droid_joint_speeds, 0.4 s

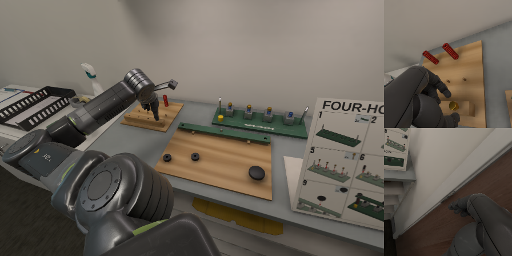R joints 117 82 -62 120 -85 103 -142, 346 -362 312, 0 0 -100, 100 0 0, 96, tips 15 -12 123, 21 106 124, 4 106 125, -13 107 122, -28 104 102. L joints 115 129 -99 116 50 -82 58, 182 674 68, 0 0 -100, -30 -96 0, 17, tips 15 -25 124, 15 -70 125, 6 -43 74, -10 -41 66, -21 -39 60. Torso joints 245. Base. Head 62 39. Camera 70 76 492, 31 69 -66, 88 -47 -7

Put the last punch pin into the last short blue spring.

[0.00, 0.00, 0.00, 0.00, 0.00, 0.00, 0.00, 0.00, 0.000, 0.000, 0.000, 0.000, 0.000, 0.000, 0.000, 0.000, 0.000, 0.000, 0.000, 0.000, 0.000, 0.000, 0.000, 0.05, 0.01, -0.06, -0.01, -0.04, 0.01, -0.01, 0.93, 0.001, -0.013, -0.001, 0.002, 0.015, -0.001, 0.000, 0.000, 0.000, 0.000, 0.000, 0.000, -0.001, 0.000, -0.003, -0.001, 0.000, 0.000, 0.000, 0.00, 0.00]
